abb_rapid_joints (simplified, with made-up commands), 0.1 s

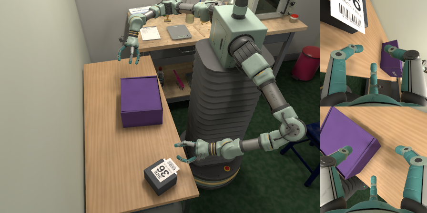R joints 73 53 -78 94 -104 65 -75, 576 -208 1049, 29 52 -81, 14 -86 -50, 110, tips 0 -62 147, 55 32 147, -54 32 146. L joints -43 62 0 109 -130 -17 14, 375 407 931, 89 -33 -31, 33 -1 94, 57, tips 0 37 146, 32 -18 147, -31 -18 147. Torso joints 492. Base. Camera 563 1060 1941, -10 -68 -72, -99 15 -1
T_ROB_R: MoveAbsJ [73.1,52.7,-78.4,94.4,-103.6,64.5,-74.9], v10, fine, tool0;
T_ROB_R: g_MoveTo 109.7;
T_ROB_R: Set_thumb [0.0,-62.5,146.8];
T_ROB_R: Set_index [54.6,31.6,146.8];
T_ROB_R: Set_middle [-54.5,31.5,146.4];
T_ROB_L: MoveAbsJ [-43.3,61.9,0.1,108.6,-130.1,-16.9,14.2], v10, fine, tool0;
T_ROB_L: g_MoveTo 56.7;
T_ROB_L: Set_thumb [0.0,36.7,146.5];
T_ROB_L: Set_index [31.5,-18.0,146.7];
T_ROB_L: Set_middle [-31.2,-17.9,146.7];
Set_torso [492.3];
Set_base [0.0,0.0,0.0];

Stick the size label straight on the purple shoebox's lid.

T_ROB_R: g_MoveTo 109.2;
T_ROB_R: Set_thumb [0.0,-62.4,146.8];
T_ROB_R: Set_index [54.3,31.5,146.9];
T_ROB_R: Set_middle [-54.6,31.7,146.4];
T_ROB_L: MoveAbsJ [-42.7,60.5,-1.4,101.6,-125.6,-25.2,22.1], v300, fine, tool0;
T_ROB_L: g_MoveTo 56.9;
T_ROB_L: Set_thumb [0.0,36.4,147.0];
T_ROB_L: Set_index [31.8,-18.2,146.8];
T_ROB_L: Set_middle [-31.5,-18.0,146.7];
Set_base [0.1,0.1,0.0];
